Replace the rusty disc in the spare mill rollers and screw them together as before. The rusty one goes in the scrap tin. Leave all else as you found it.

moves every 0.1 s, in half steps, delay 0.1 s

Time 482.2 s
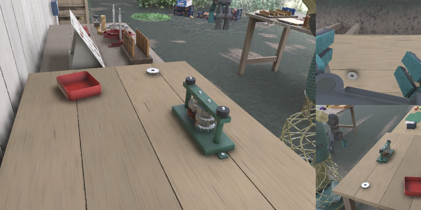C530 R562549497500600500502500400112e637443578

hold
B504500500
B516500500
B530500500
B543500501
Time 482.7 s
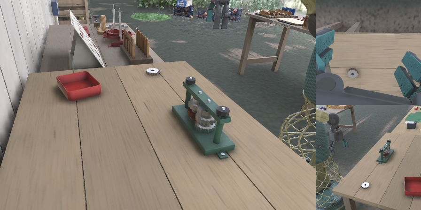C530 R559549497499600500503500400112e634443578

B553500501
R499500499 B558500501
B557500501
B553500501
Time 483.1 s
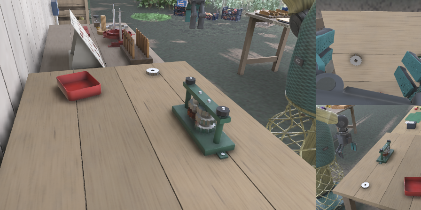C530 R535549495500600500503500400112e612443577

B545500500
B533500500
B518500500
hold
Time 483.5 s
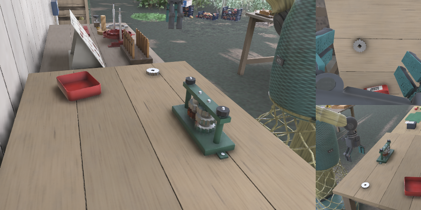C530 R517550495500600500503500400112e593443576

hold
hold
hold
hold
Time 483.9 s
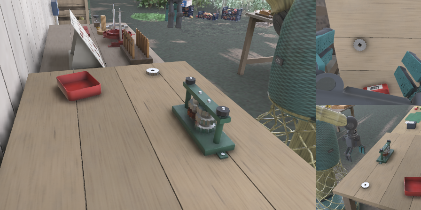C530 R517549495500600500503500400112e592443576

hold
hold
hold
R503500470500506500460
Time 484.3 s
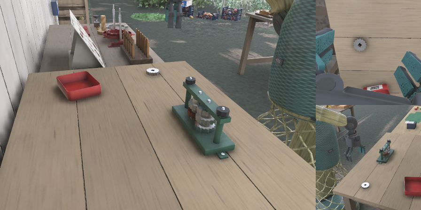C530 R517549495500600500503500400112e592443576

R508500436500512500460
R510500405501516499460e485486420
R511500392500518500462e483488410
R512500391500520500500e487488406
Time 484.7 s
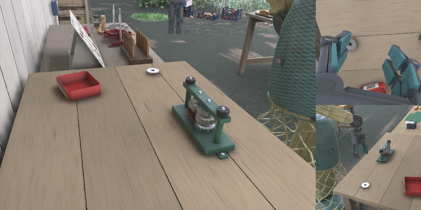C530 R519549480500600501494501400065e590441565

R514498389500520500500e490492403
R514500386500520500500e493496403
R512502385499520501500
R512500388497520500500
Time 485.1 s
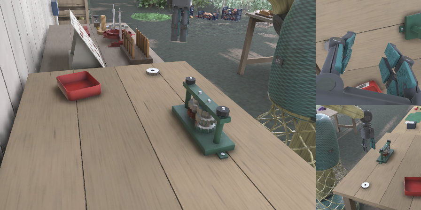C530 R521549456500600501478501402056e588439544

R514498389497520500500e497504407
R511498389500520500500e499510408
R511504392500520500500e500514407
R510528408499520501500
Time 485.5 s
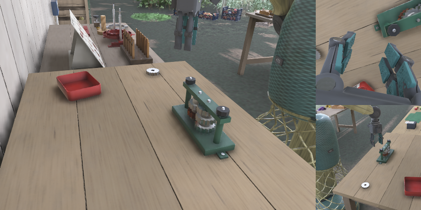C530 R524549431500600501464501407056e587440522

R508552430497518500500
R503564465497516500500
R500562492499512501500
R501536501499506501500
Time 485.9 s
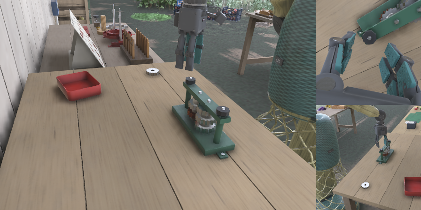C530 R525561419500600501452501412056e586444506

R501510501
hold
hold
R510518495
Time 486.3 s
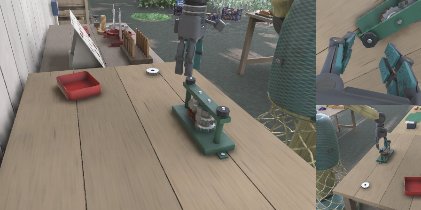C530 R525563419500600500451500413056e586445504

R518532492501500499487e494508489
R514536494e491510489
R504528498e493508493
R501516501
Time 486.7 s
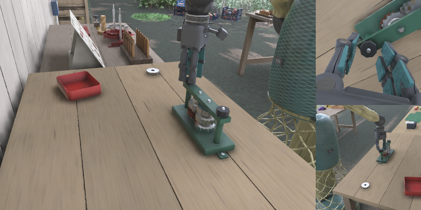C530 R528570418500600501451501413043e585447502

hold
hold
R500498500500500500460
R500498500500500500460
R500500500499500501460
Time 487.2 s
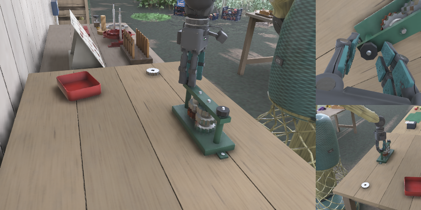C530 R528571418500600501451501413041e584447501

hold
hold
hold
R500500500500456500500
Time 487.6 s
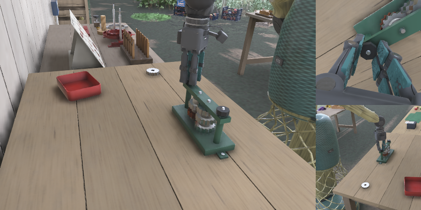C530 R528571418500600500451500413027e584447501

R500500500500410500500e443526551
R500500500499390499500
R499500501499388499500
R499500501499390499500e431546559
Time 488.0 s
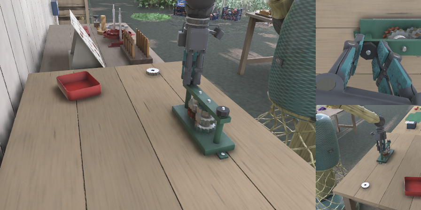C530 R528571418500600500512500401026e576451510

R499500501499390499500
R499500501499390499500e436552550
R499500501499390499500
R499500501499390499500e443558543
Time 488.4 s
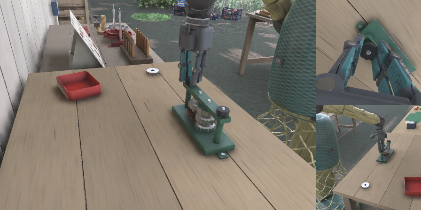C530 R528571418500600500581501442026e563461521

R499500501500390500500
R499500501499390499500e451560534
R499500501500390500500e453560532
R499500501500390500500
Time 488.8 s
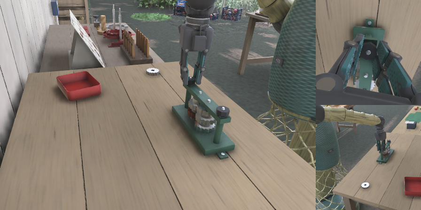C530 R528571418500600500598500521026e552472529

R499500501501392499500e462556522
R497500503501392499500
R496500502500390497500e469554518
R496500502500390500500e471554516
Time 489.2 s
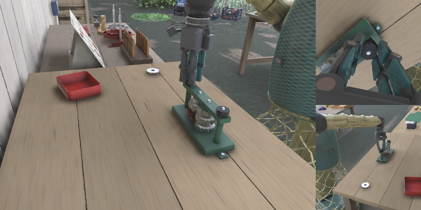C530 R528571418500600500552500586026e544484534

R496500502500390500500
R496500502500392500500e478546512
R496500502500394500500
R496500502500396500500e480544509
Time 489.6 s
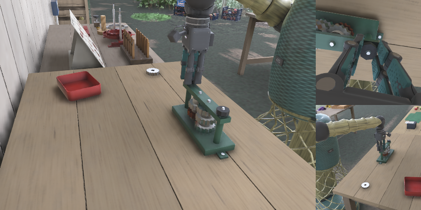C530 R528571418500600500473500596026e539495536

R496500502500398500500
R496500502500430500500
Re496512504
R496500502500496500500
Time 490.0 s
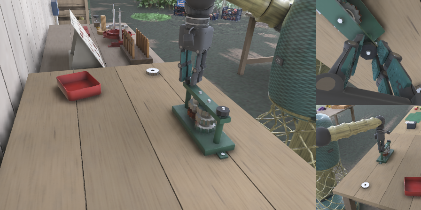C530 R528571418500600500423500564026e536502537

hold
R496500502500500500515
hold
hold
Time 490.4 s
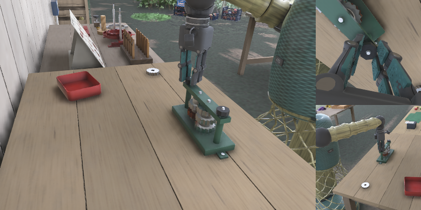C530 R528571418500600501422500563032e535503538

hold
R504500498500504500500
R503500500500536500500
R500500500500576500500e511472497
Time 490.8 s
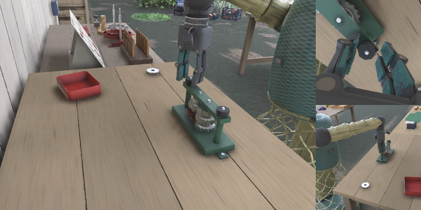C530 R528571418500600500425500567042e535502538

R501498499500600500500e514466497
R501498499500604500500
R501500499500604500500e520458491
R501498499500604500500
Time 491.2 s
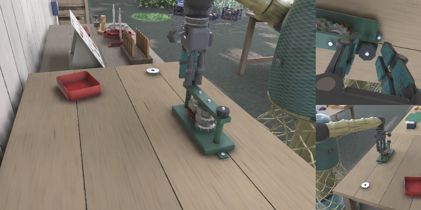C530 R528571418500600500489500599042e538495537

R500500500500604500500e524456489
R500500500500606500500e524456489
R501500501500606500500
R500498500500604500500e529450484
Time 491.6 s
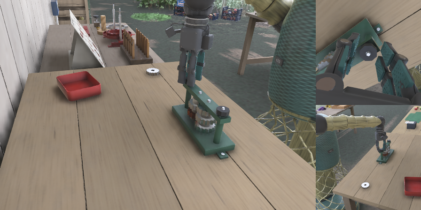C530 R528571418500600500563500578042e543486534

R501498499500604500500
R501498499500604500500e535452478
R501498501500604500500
R501500501500604500500e537454472
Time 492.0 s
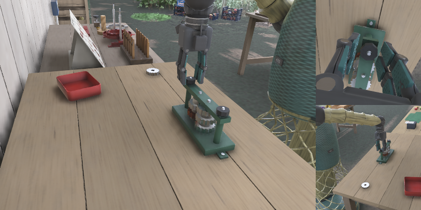C530 R528571418500600500599500511042e550474530

R501500499501604499500
R501500499501604499500e544452465
R500498500501604501500
R500498500501604501500e551454460
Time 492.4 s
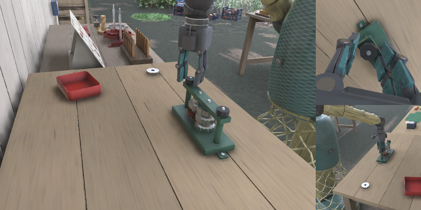C530 R528571418500600500578500438042e559464523

R501500499500604500500
R500500500500604500500e554460455
R500498500500604500500
R503498500500604500500
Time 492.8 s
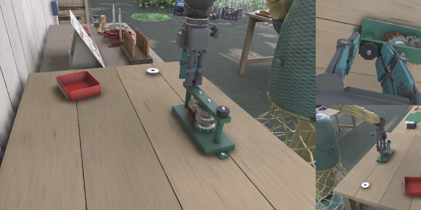C530 R528571418500600500511500401042e571454514

R500500500501604501500e561468444
R500500500501602501500
R500500500500568500500
R500500500500526500500
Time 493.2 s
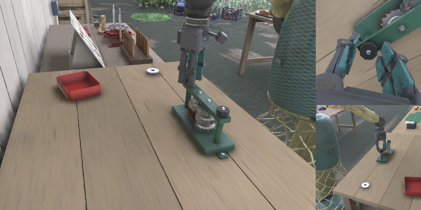C530 R528571418500600500440500420042e584447501

R500500500
R500500500500500500500
R501500499500500500460
R500500500500500500460
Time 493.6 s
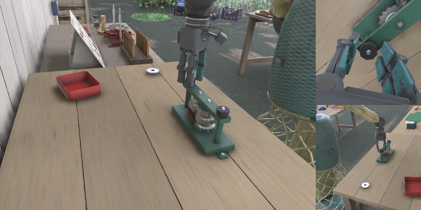C530 R528571418500600500436500423042e586447499

R500500500500500500460
R500500500500500500470
R500500500500496500500
R500500500500464500500
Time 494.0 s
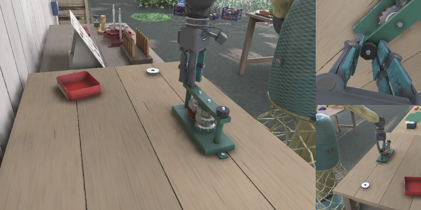C530 R528571418500600500436500423027e586447499

R500498500500424500500e450518547
R500498500499400499500
R500498500499394499500
R500498500499396499500e437540558
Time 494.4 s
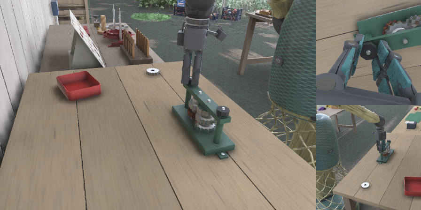C530 R528571418500600500488500401027e578450507

R500498500499396499500
R500498500499396499500e438548554
R499498501499396499500
R499498501499396499500e443550546
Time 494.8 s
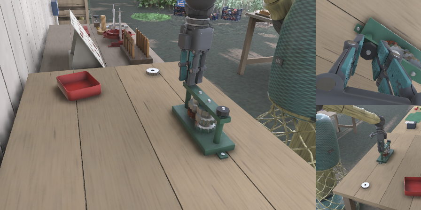C530 R528571418499600500562501421027e566458518

R499498501499396499500
R499498501499396499500e450554538
R499498501499396499500
R499498501499396499500e457556531
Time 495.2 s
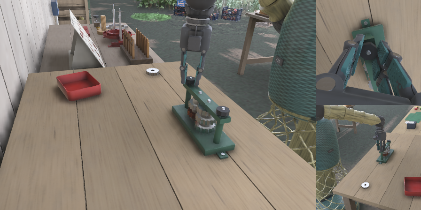C530 R528571418500600500599501488027e555469526

R497498503500396500500
R497498503500396500500e462554522
R497498503500396500500
R497498503500394500500e469552518
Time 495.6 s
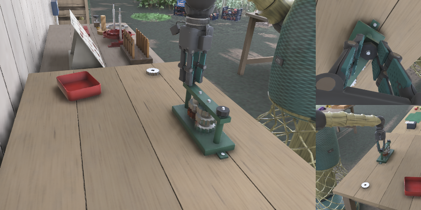C530 R528571418500600500579500562027e547480532

R496498502500394500500
R496498502500396500500e474548514
R496498502500396500500
R496498502500396500500e479544511
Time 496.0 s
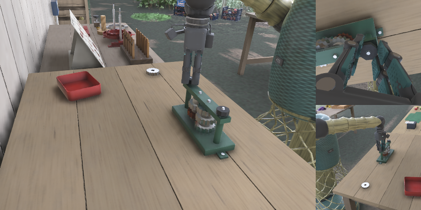C530 R528571418500600500521500598027e541491536

R496498502500396500500
R496500502500396500500e482542508
R496500502499398501500
R496500502499430501500e489528506
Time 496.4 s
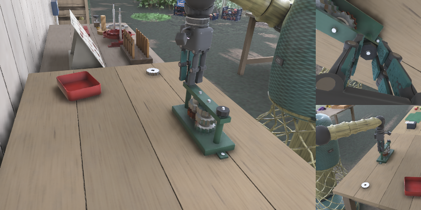C530 R528571418500600501438500579026e536500537

R496500502500472500500
hold
hold
R496500502500502500515
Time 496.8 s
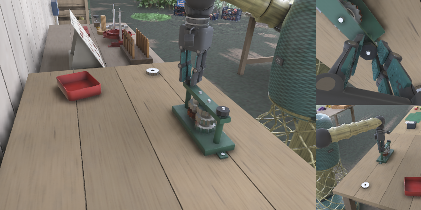C530 R528571418500600500422500563026e535504538

hold
hold
hold
R503498500500516500500
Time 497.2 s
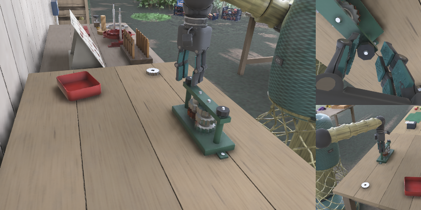C530 R527571418500600500423500564042e535504538

R503500500500556500500e508478497
R501500499500590500500e513468495
R501500499500604500500
R501498499500604500500e518458492
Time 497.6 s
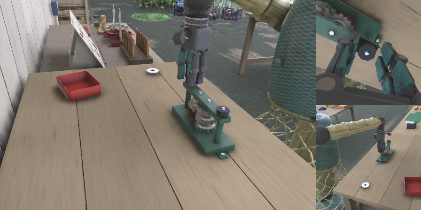C530 R528571418500600500460500592042e536499537

R503498500500604500500
R500500500500604500500e521458489
R500498500500604500500
R500500500500604500500e525456488
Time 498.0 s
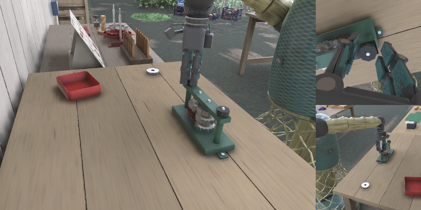C530 R528571418500600500537500593042e541490536

R500498500500606500500
R501500499500606500500e528454482
R501498499500604500500
R501500501501604499500e535452478
